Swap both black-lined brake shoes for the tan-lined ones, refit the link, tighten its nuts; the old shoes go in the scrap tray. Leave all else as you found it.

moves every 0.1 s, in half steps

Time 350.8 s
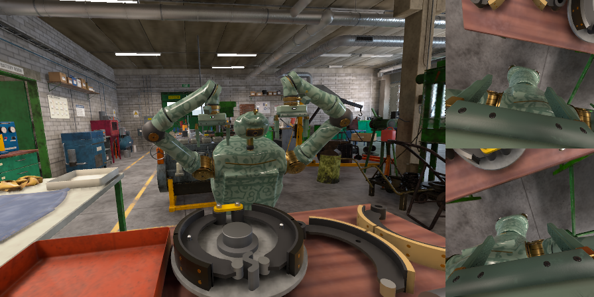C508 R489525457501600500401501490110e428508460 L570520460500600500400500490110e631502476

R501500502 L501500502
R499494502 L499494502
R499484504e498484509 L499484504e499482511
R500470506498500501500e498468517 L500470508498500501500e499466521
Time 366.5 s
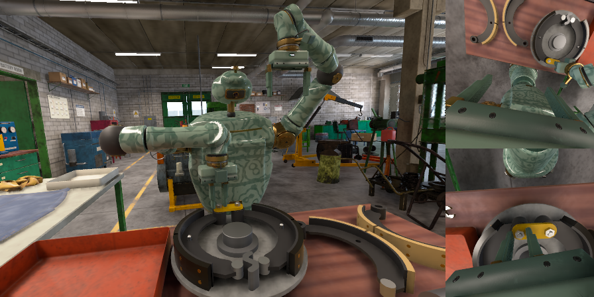C508 R495565398500600499597500522026e423511395 L552483414500600500401500486110e606459453

R501500502500612500500
R501500502500614500500
R501500502500614500500
R500500500498614499500
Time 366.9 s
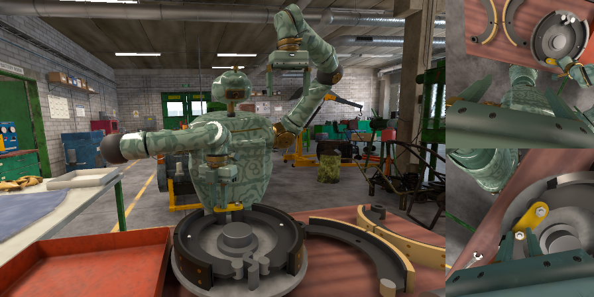C508 R495565398500600500582500442026e423516395 L552483414500600500401500486110e606459453

R500498500498612501500
R499498502500612500500
R501500502500610500500
R500500500500590500500
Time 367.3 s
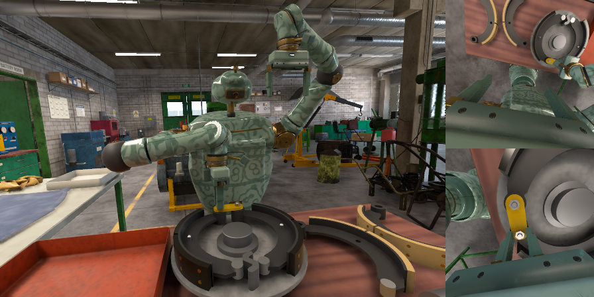C508 R495565398500600500515500401026e424522394 L552483414500600500401500486110e606459453

R500500500500564500474
R501500502500534500500
R501500502500504500500
R500500500500456500500
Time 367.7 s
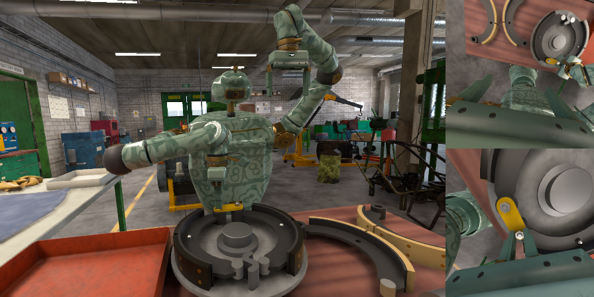C508 R495565398500600500498500400016e424524394 L552483414500600500401500486110e606459453

R500500500500414500500
R500500500500394500500
R500500500500390500500
R500500500500390500500
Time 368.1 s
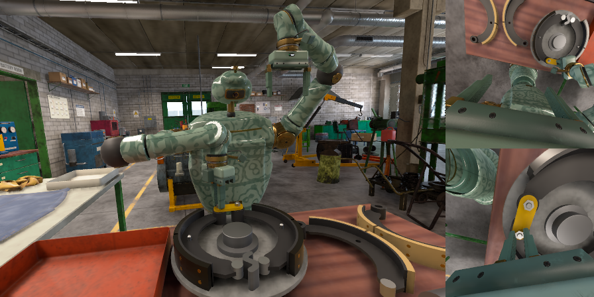C508 R495565398500600500568500427016e423519395 L552483414500600500401500486110e606459453

R500500500500390500500
R500500500500390500500
R500500500500390500500
R500500500500390500500
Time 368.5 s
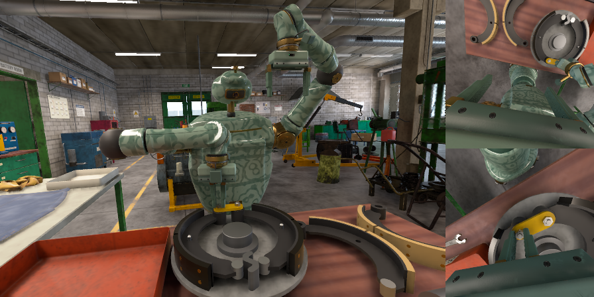C508 R495565398500600500600500500016e423513395 L552483414500600500401500486110e606459453

R500500500500390500500
R500500500500390500500
R500500500500390500500
R500500500500390500500
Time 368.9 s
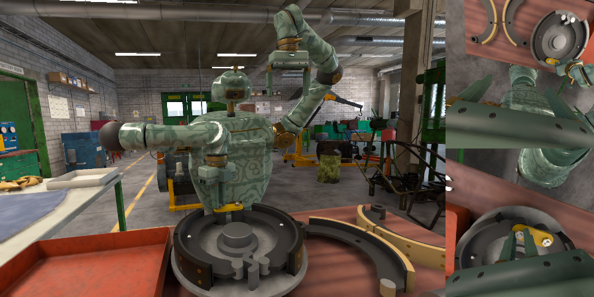C508 R495565398500600500569500573016e423508396 L552483414500600500401500486110e606459453

R500500500500390500500
R500500500500390500500
R498500501500390500500
R498500501501390502500
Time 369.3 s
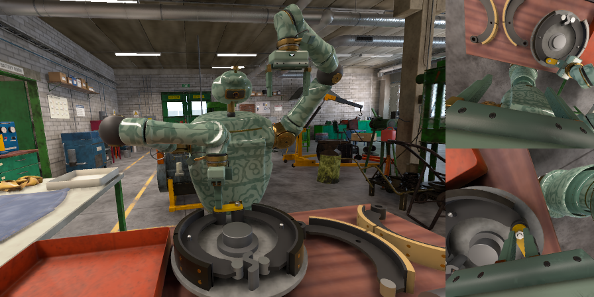C508 R495565398500600500494500600016e423504397 L552483414500600500401500486110e606459453

R498500501501390502500
R500500500501390502500
R500500500501396502500
R498500501500422500500
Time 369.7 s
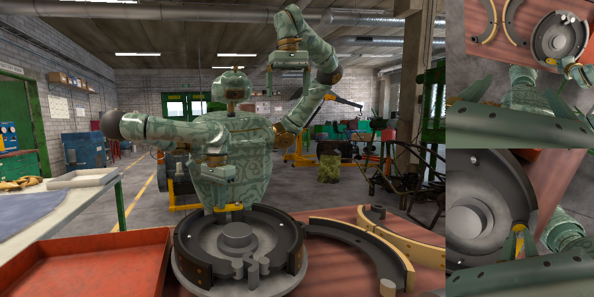C508 R495565398500600499426500568016e423500397 L552483414500600500401500486110e606459453

R498500501500454500510
R498500501501478502500
R500498500
hold
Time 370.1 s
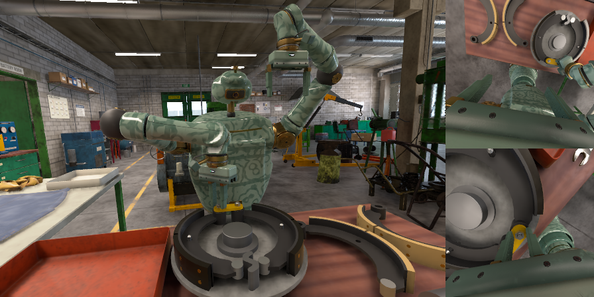C508 R495565398500600500417500556026e424499397 L552483414500600500401500486110e605459453

hold
hold
R500500500499544498500
R501500502499590498500
R501500502500610500500
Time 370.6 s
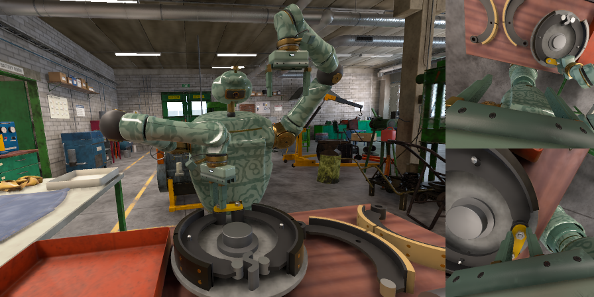C508 R495565398500600500439500579026e423500397 L552483414500600500401500486110e606459453

R499498502500610500500
R500498500498610501500
R500500500500610500500
R500500500500610500500
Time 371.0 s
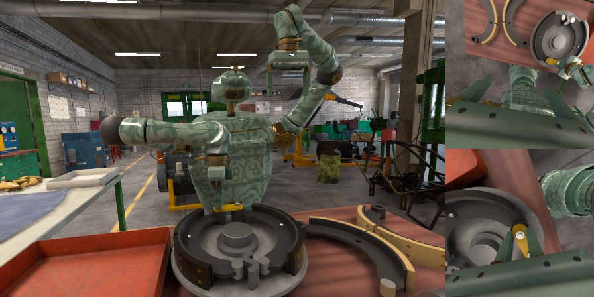C508 R495565397500600500516500599026e423504396 L552483414500600500401500486110e606459453

R499500502500610500500
R501498502498610501500
R501498502498610501500
R501500502498610499500
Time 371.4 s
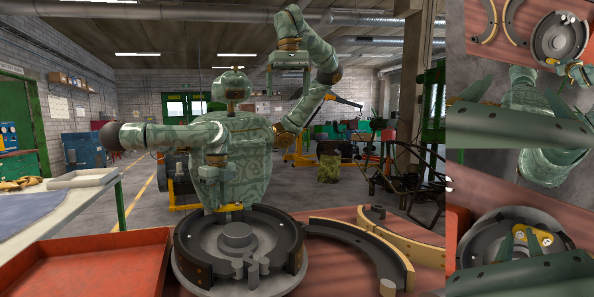C508 R495565398500600500583500556026e423508396 L552483414500600500401500486110e606459453

R500500500499610498500
R498500501500610500500
R500500500500610500500
R501500502500610500500
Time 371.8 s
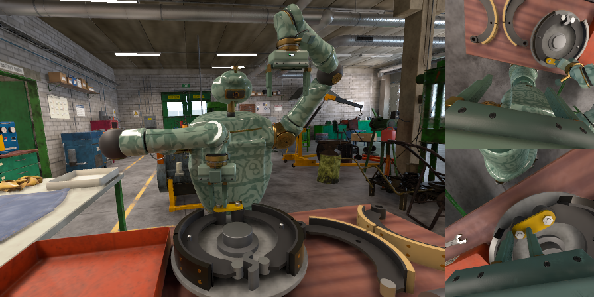C508 R495565397500600500598500478026e423514395 L552483414500600500401500486110e606459453

R501500502500610500500
R501498502500608500500
R501498502498608501500
R500500500498610501500
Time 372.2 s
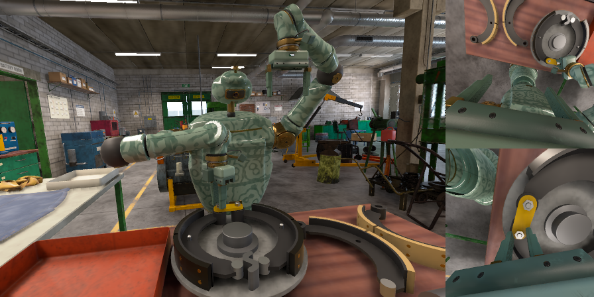C508 R495565398500600500552500414026e423519395 L552483414500600500401500486110e606459453

R500500500500606500500
R500500500500578500500
R501500502500546500474
R501498502500520500500
